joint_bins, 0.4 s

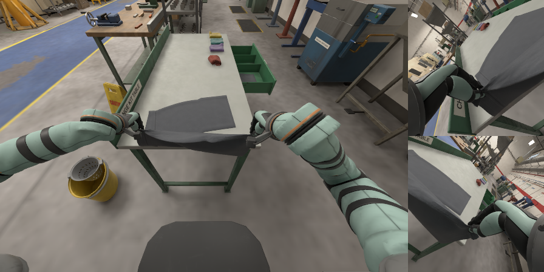R joints 45 39 -23 144 102 -164 131, 416 -161 411, 17 0 -99, 99 0 17, 0, tips 11 34 104, 18 41 105, 4 41 105. L joints 45 73 -42 128 60 -83 91, 494 254 334, 17 0 -99, -99 0 -17, 0, tips 13 -30 105, 18 -42 105, 3 -42 105. Torso joints 246. Base. Head 0 45. Camera 137 1 748, 61 0 -79, 0 -100 0

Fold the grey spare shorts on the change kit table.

140 135 127 118 123 147 116 0 128 128 128 128 128 128 128 128 128 133 126 128 121 134 128 123 0 128 128 128 128 128 128 128 128 128 128 128 128 128 128 128
